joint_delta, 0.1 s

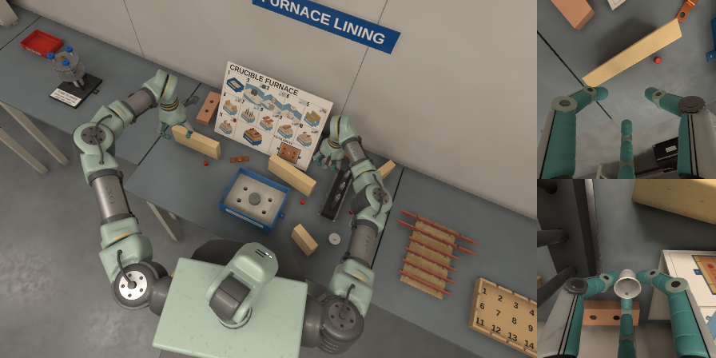R joints 75 19 -74 48 -142 106 126, 652 -204 840, 0 0 -100, 68 73 0, 31, tips 0 -21 147, 21 12 146, -21 12 147. L joints 102 41 -114 66 -103 93 -110, 604 357 941, 0 0 -100, -25 -97 0, 60, tips 0 38 146, 33 -19 146, -33 -19 146. Torso joints 358. Base. Camera -28 -37 1953, 45 3 -89, 19 -98 6

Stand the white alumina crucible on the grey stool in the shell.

R548530473617513570474485t500506498i492496497m508495497 L500500500500500500500499t500499500i500500500m500500500 B500500500
